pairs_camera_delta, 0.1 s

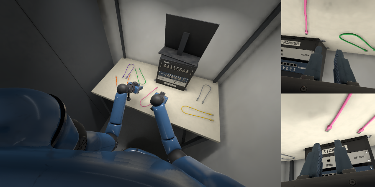R 179 26 797, 37 -7 93, -85 -43 31, 26. L -5 -56 833, 50 -13 86, -78 -51 37, 26. Base. Camera 742, 0 -59 -81

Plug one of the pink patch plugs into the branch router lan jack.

R: position x=-2 y=-12 z=+10 rotation rx=-1.3 ry=+6.5 rz=+10.7 | L: position x=-3 y=-16 z=+4 rotation rx=-0.1 ry=+1.4 rz=+2.0 | base forward=+0 left=+0 turn_left=+0.0
